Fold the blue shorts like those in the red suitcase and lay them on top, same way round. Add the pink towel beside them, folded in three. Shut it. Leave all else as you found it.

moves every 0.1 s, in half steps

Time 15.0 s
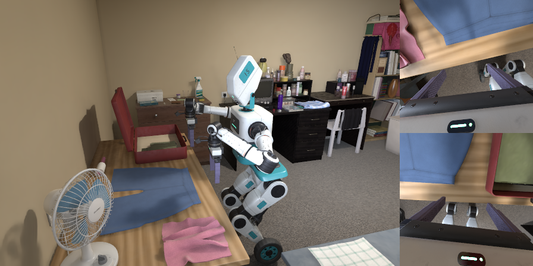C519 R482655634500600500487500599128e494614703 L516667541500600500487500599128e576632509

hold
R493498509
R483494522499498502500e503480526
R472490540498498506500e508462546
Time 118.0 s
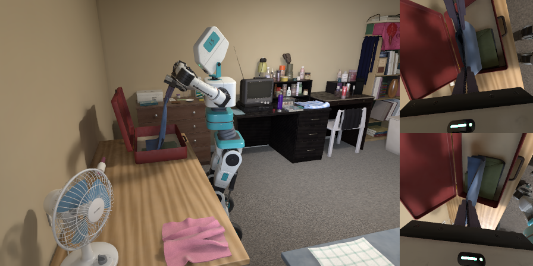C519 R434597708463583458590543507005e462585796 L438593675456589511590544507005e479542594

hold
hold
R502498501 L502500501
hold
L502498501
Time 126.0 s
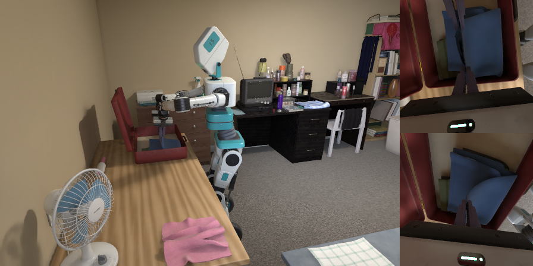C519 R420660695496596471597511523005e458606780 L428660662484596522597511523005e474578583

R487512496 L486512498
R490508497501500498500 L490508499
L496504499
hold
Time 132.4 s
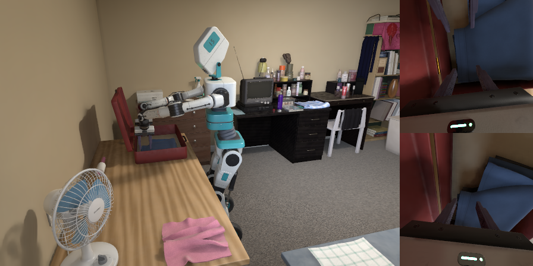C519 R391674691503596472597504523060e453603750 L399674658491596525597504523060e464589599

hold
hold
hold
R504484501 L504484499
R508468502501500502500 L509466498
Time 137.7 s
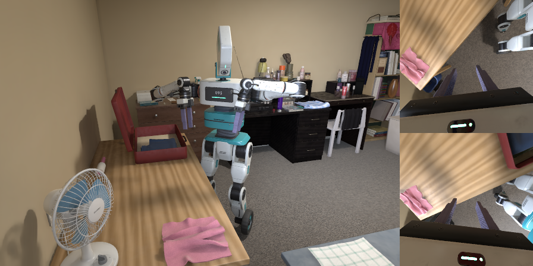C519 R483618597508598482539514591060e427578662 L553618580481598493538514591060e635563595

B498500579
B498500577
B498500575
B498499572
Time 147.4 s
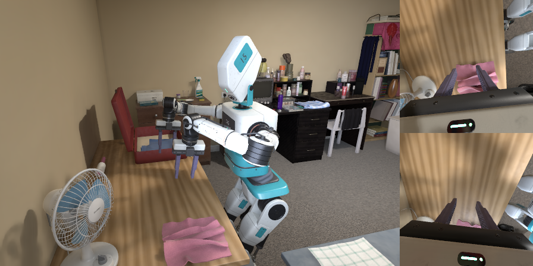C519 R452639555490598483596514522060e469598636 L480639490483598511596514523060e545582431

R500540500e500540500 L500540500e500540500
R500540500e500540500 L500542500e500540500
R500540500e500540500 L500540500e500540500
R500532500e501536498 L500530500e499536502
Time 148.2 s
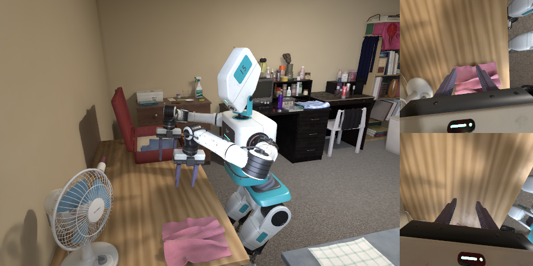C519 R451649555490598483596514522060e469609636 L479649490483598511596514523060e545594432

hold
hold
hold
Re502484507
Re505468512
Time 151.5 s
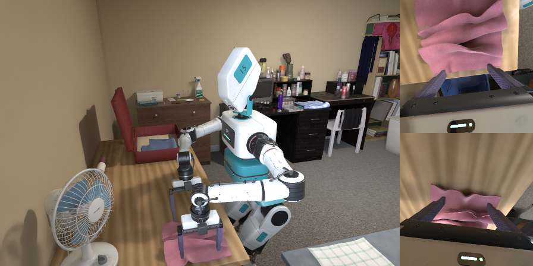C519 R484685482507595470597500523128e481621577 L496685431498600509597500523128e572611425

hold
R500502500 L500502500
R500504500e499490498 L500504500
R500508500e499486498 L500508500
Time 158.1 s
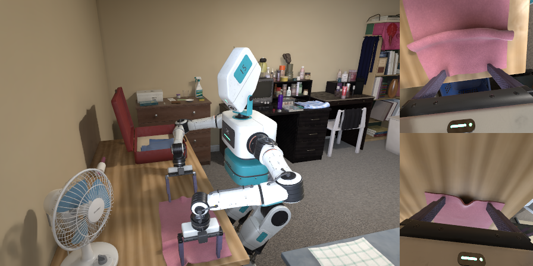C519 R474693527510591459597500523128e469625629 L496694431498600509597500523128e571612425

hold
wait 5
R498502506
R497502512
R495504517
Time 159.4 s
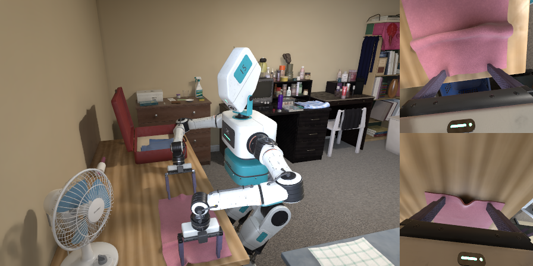C519 R472693533509591459597500523128e469625635 L496694431498600509597500523128e571612425

R495502524
R495504524
R494504521
R495502517
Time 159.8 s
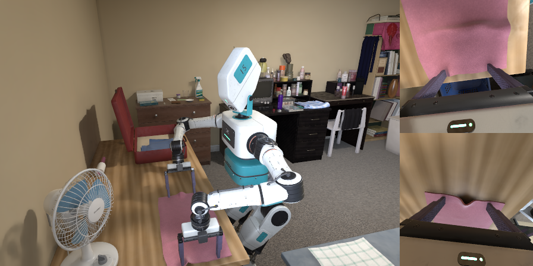C519 R471693538509591459597500523128e470625640 L496694431498600509597500523128e571612425

R498504514
R500504508
hold
hold
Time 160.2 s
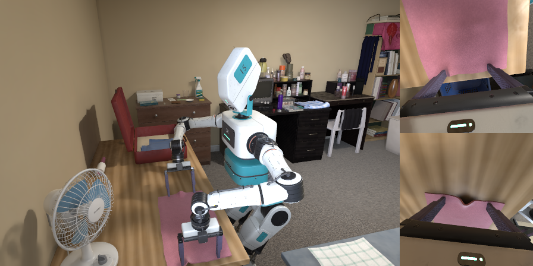C519 R471693539509591459597500523128e471625641 L496694431498600509597500523128e571612425

L500498500
L500492500
L500484500
L500478500
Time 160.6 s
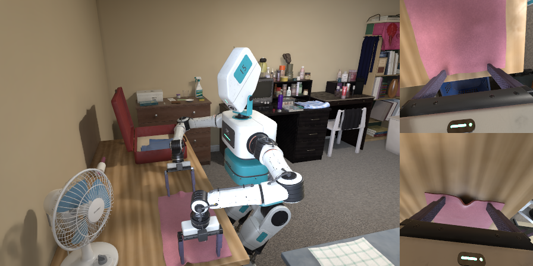C519 R471693539510591459597500523128e471625641 L496691431499600509597499523128e571612425

L500480500
L500486500
L500492500
hold
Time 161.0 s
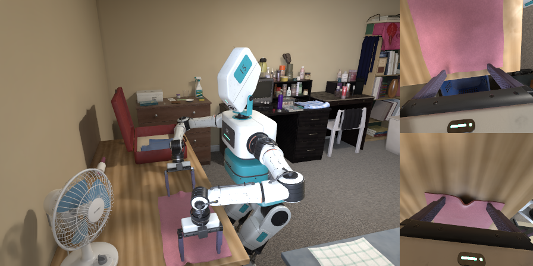C519 R471693539510591459597500523128e471625641 L496689431498600509597500523128e572612425

hold
hold
R497502510 L495496505500496500460
R496502515 L490492512500492500460
R493504523 L486486519500488500460
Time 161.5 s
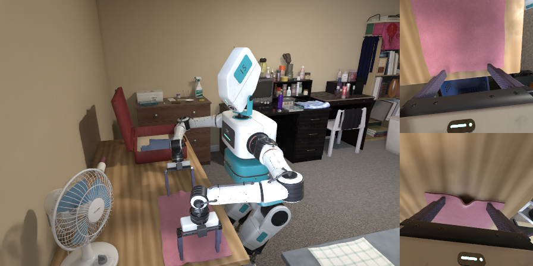C519 R470693541509591460597500523128e471624643 L495688432498600509597500526128e571611425

R494504529 L481482522501484498500
R491502537 L475476528501478498500
R490504543e512488537 L472472534501474498460
R489504547e514488537 L471472537501474498464
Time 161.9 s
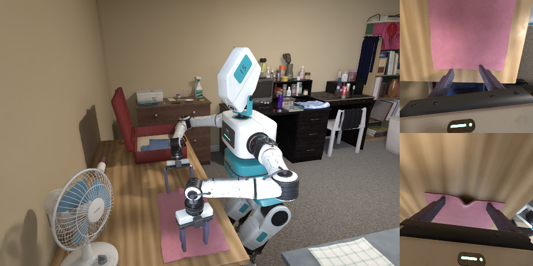C519 R469693548509591459597500523128e474623650 L490683438498600508591498541067e566610425

R491502547e518494540 L471472535501472498500
R491504547e519500537 L471472535501472498500
R491504547 L469474537501472498500
R491502547 L468476539501472498500
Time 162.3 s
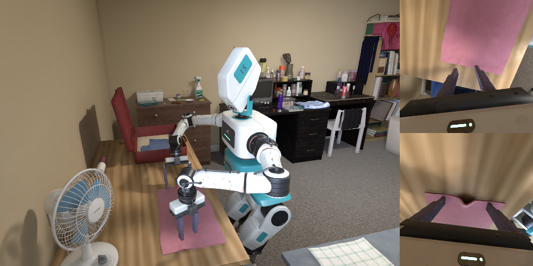C519 R466693558509591459597500523128e478622658 L483677446498600508580497560052e559608426

R489502547 L470480539501472498500
R489504547 L472484540501472498500
R489504547 L471488542500470500500
R489502547 L473494544500470500500e466486511
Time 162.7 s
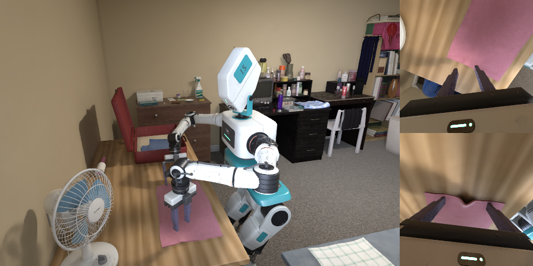C519 R464693568509591459597500523128e483622666 L477673455497600507564496576052e551606428

R491502547 L473498544500472500500e468484512
R491504547 L473500544500472500500
R489504547 L474504547500472500500
R489502547 L474508547500470500500
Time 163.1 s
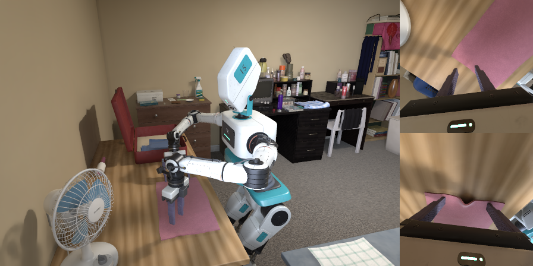C519 R462693578509591459597500523128e488621672 L471673465496600506546497589052e542603431

R489502547 L477508545498470501500
R489504547 L475508545498472501500
R489504547 L474510547500472500500
R491502547 L474510547500470500500
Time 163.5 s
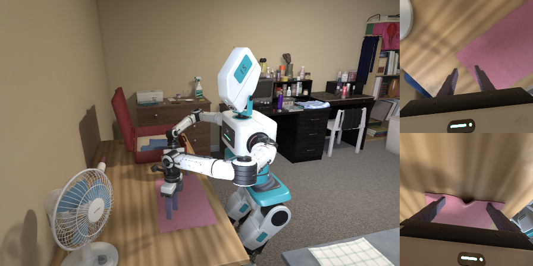C519 R459693588509591459597500523128e493620678 L465675475495600504525498597052e533602435

R491502547 L477510545499470502500e462492524
R489504547 L477508545499472502500
R489504545 L475508545498472501500
R489502545 L476510547498470499500
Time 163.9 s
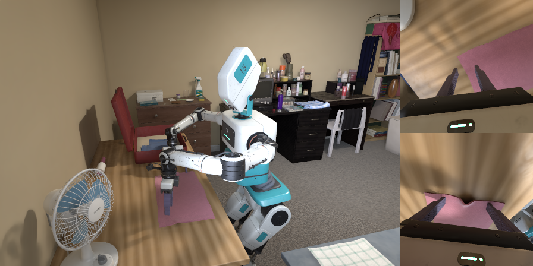C519 R457693598509591459597500523128e498620682 L460677485493600501502499600052e524601441

R489502547 L477510545500472500500
R490504541 L478508540499476502500
R493502533 L482506532499480502500
R495502526 L487504523500484500500
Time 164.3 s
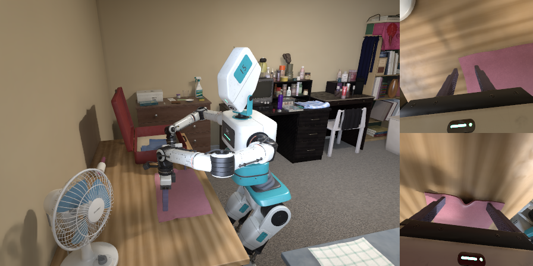C519 R455693607509591460597500523128e502619685 L455679494493600499483500598052e517601447

R495504517 L491504516500490500500
R497502510 L495502509500494500500
hold
hold
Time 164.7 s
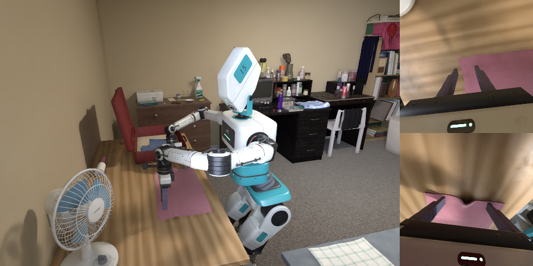C519 R454693609510591460597500523128e503619686 L454679496494600498477500597052e515602449

hold
R499498502
R499490502
R500482500
R498476499
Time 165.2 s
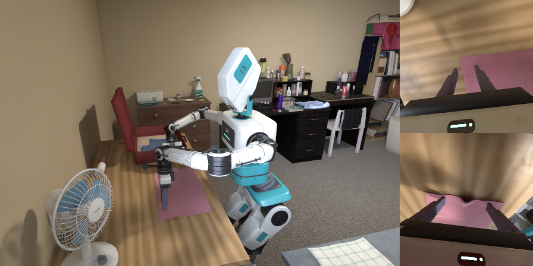C519 R454691609509591460597500523128e503618686 L454679496494600498477500597052e515602449

R500478500
R501484498
hold
R500498500
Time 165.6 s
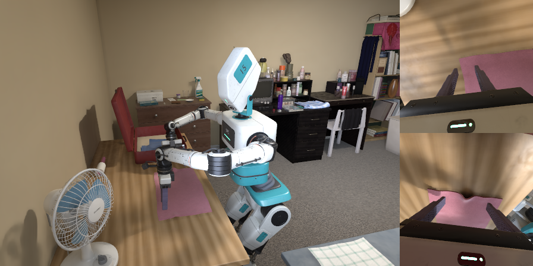C519 R454687609509591460597500523128e504617686 L454679496494600498477500597052e515602449

hold
hold
R506496487501494502460 L500502500
R515492471503488505460 L499504502
R523488457504480507460e479490488
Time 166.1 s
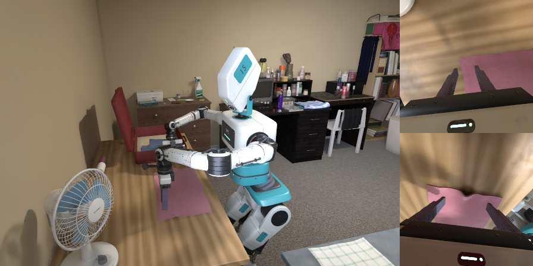C519 R456687606510592461596502527128e502617685 L454679496494600498477500597052e515602449

R529486448506474508500 L498504501e499494502
R532484440505474510460 L498504501
R532484440505474510460 L498506501
R532484440505472510464 L500508500
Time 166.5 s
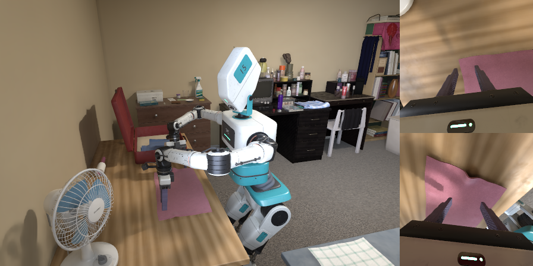C519 R463683594510594467589507546082e495615680 L453680496494600498477500597052e514601450

R532484440504472509500 L500506500
R532482440504472509500 L499504502
R532482440506474508500 L498504501
R531484442506474508500 L498506501501500498500
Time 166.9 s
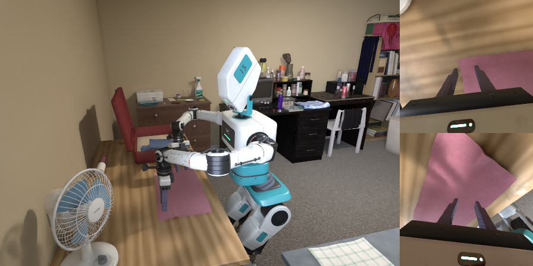C519 R470679580509596474576510564052e485614670 L453682497494600498477500597052e514602450

R531484442504472509500 L498506501
R531484442505472510500 L498504501
R532484440505474510500 L498504499
R530486440504474509500 L500506500
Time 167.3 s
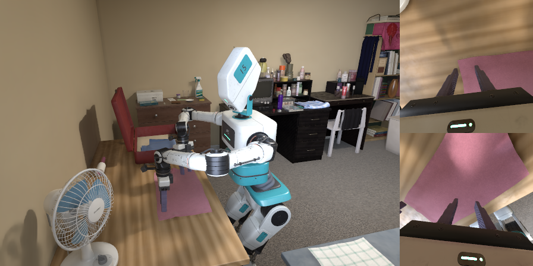C519 R477676567507598480560512579052e476612656 L453683497495600498477500597052e513603451

R530488440504472509500 L499506502
R529492442506472508500e470484423 L498506501
R529498442506474508500e476480418 L498506501
R530504440505474505500 L498504501
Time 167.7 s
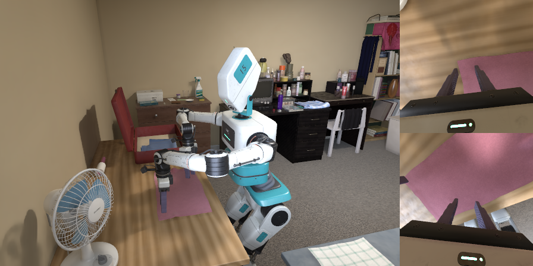C519 R484674554504599485541512590052e469609638 L452684497495600498477500597052e513603451

R529506442505472505500 L498504501501500498500
R529508442505472505500 L498506501
R527512441506472508500
R527512441506472508500 L500504500
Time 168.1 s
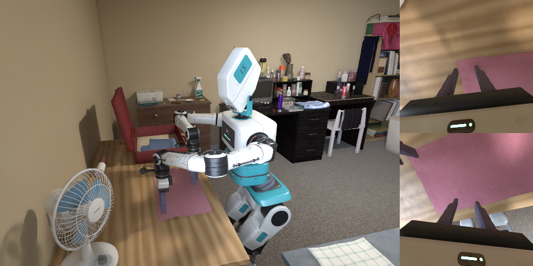C519 R490676541502600491520509598052e467608619 L452685497496600499477500597052e512604452

R527512441505472505500 L499506502
R527512441505472505500 L498506501
R529512442505472505500 L498504501
R529514442505472505500 L498504499
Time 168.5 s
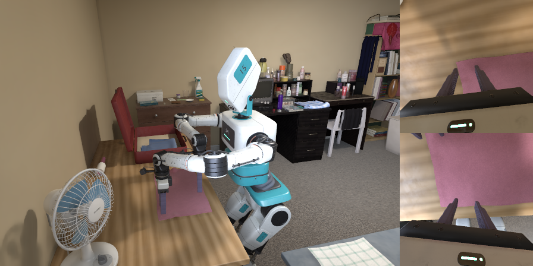C519 R497679528499600495498505600052e470608601 L451686498496600499477500597052e512605452

R528516439505472505500 L498506499
R526522437505476505500 L499506502501500498500
R524528438503480505500 L499506502
R516530452501488504500
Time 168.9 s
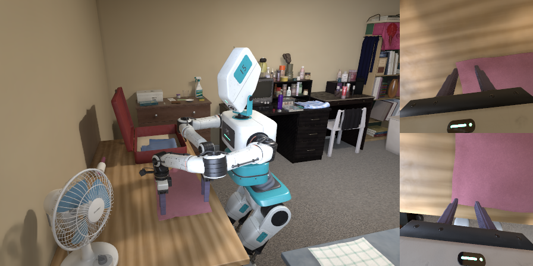C519 R503684514496600499479500598052e476610584 L451687498496600499477500597052e511605453

R508528471499496502500 L498502499
R504516487
R501506496
hold
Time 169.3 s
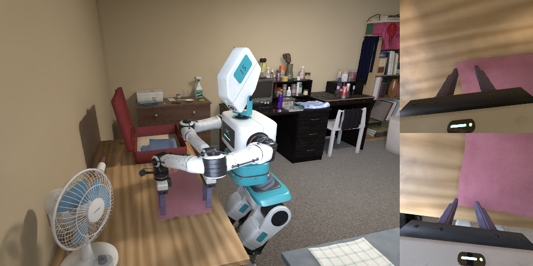C519 R504688510495600499477500597052e479612579 L451688498496600499477500597052e511606453

hold
hold
R498502499 L500502500
R498504499 L500506500
R500508500 L500508500
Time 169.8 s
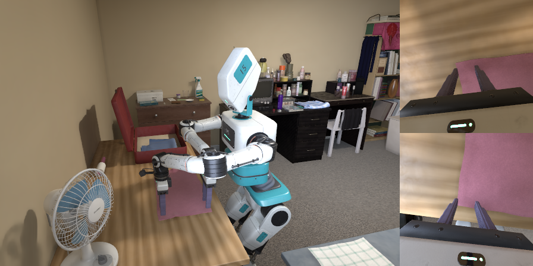C519 R504688510495600499477500597052e479612580 L451688498496600499477500597052e511606453

R500510500 L500510500
R500510500 L500512500
R500510500 L500512500
R500510500 L499510502
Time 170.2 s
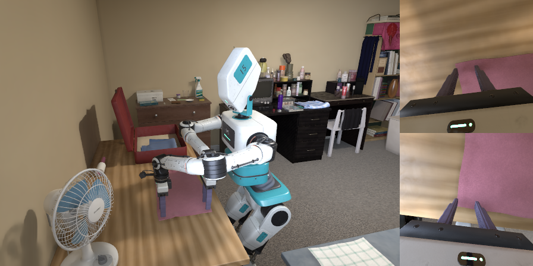C519 R504690510495600499477500597052e479613580 L451691498496600499477500597052e511607453

R500512500 L501510502
R500512500 L502512501
R500510500 L500512500
R500510500 L498510499
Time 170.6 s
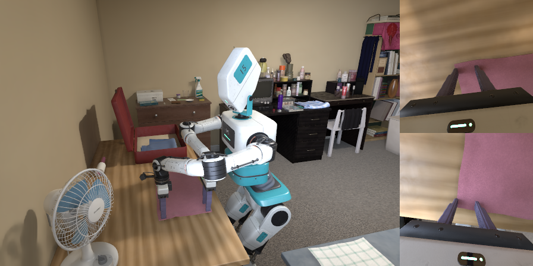C519 R504693510495600499477500597052e479614579 L451693498496600499477500597052e510608453

R500510500 L500510500
R500508500 L500508500
R500506500 L500508500
hold
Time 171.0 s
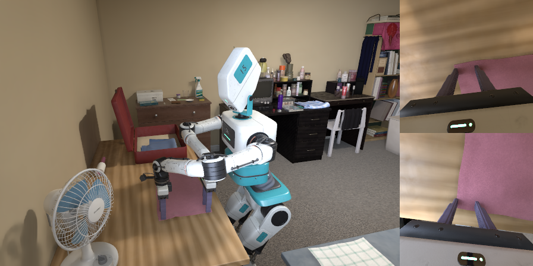C519 R504694510495600499477500597052e479615579 L451694498496600499477500597052e510609453

R500500500 L500500500
hold
R500502500
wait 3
R500502500500500500497 L500502500500500500497
L500504500
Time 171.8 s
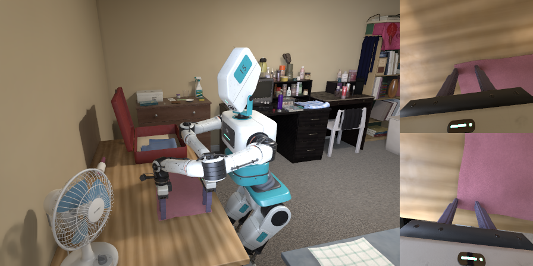C519 R504694510495600499477500597052e479615579 L451694498496600499477500597052e510609453

R500504500 L500506500
R500506500498500499497
L501506498
R500504500500500500497 L501506498500500500497
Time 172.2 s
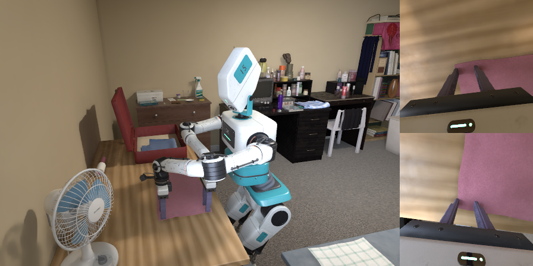C519 R504694510495600498477501597046e479615580 L451694498496600499477500597049e510609453

hold
R500506500500500500497 L501508498501500498497
hold
R500504500500500500497 L501508498500500500497
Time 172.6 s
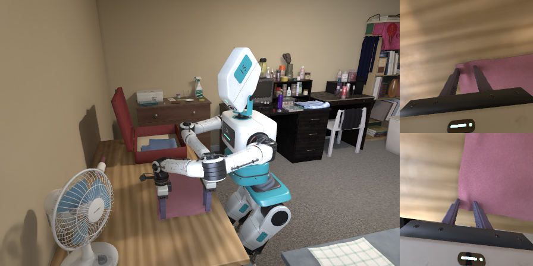C519 R504694510495600499477500597041e479615580 L451694498496600500477500597044e510609453

hold
R500506500501500498497 L501508498500500500497
hold
R501506498500500500497 L501508498500500500497
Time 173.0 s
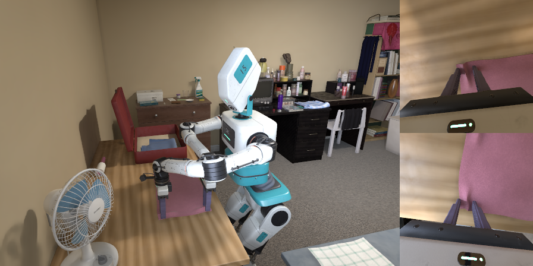C519 R504694510495600499477500597035e479615580 L451694498496600500478499597038e511609453

hold
R500504500500500500497 L501508498499500498497
hold
R500506500498500499497 L502508499500500500497
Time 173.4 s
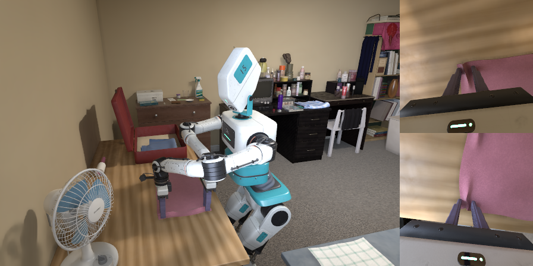C519 R504694510495600499477500597030e479615579 L451694498497600499478500597033e510609453

hold
R500506500500500500497 L501506498500498500497
L501508498
R500504500500500500497 L501508498501500498497
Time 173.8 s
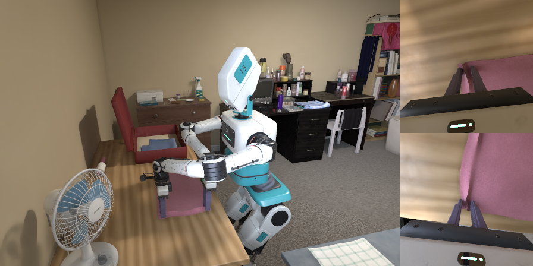C519 R504694510495600499477500597025e479615580 L451694498496600500477499597027e511609453

hold
R499506498500500500497 L502508499498500499497
hold
R500504500500500500497 L501508498500500500497
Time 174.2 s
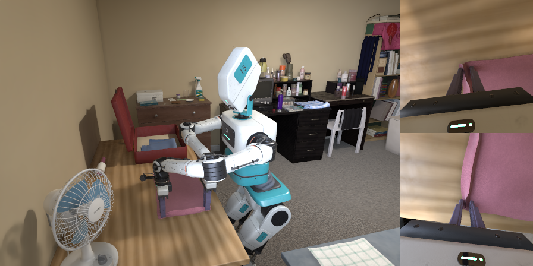C519 R504694510495600499477500597019e479615579 L451694498496600499477500597022e510609453

hold
R500506500500500500497 L502508499501500498497
hold
R500506500501500498497 L501508498498500499497
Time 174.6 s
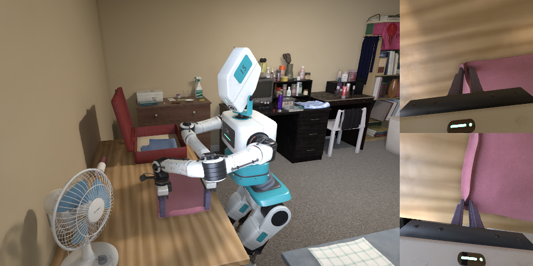C519 R504694510494600499477500597014e479615579 L451694498496600500477499597017e511610453

L501510498
R500506500498500499497 L501510498500500500497
L501508498
R500504500500500500497 L502508499501500498497
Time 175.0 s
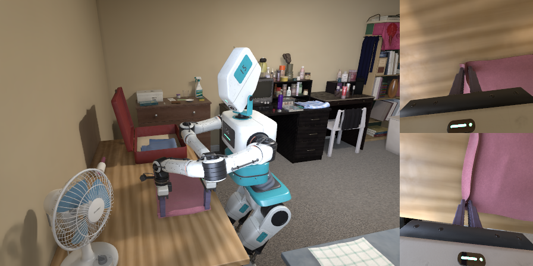C519 R504694510495600498477501597010e478615580 L451694498496600499477500597014e511610453

hold
R499506498 L501508498500500500497
hold
R501506498500500500497 L501510498500500500497
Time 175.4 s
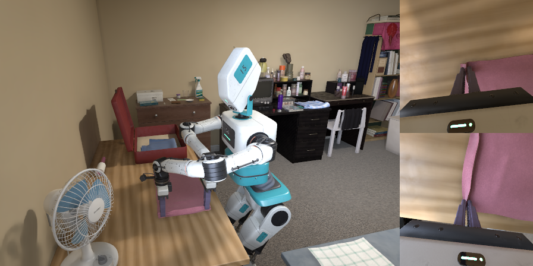C519 R504694510495600499477500597006e479615580 L451694498496600500477499597009e511610453

hold
R500504500 L502508501
hold
L500508500501500498497
R501506498501500498506
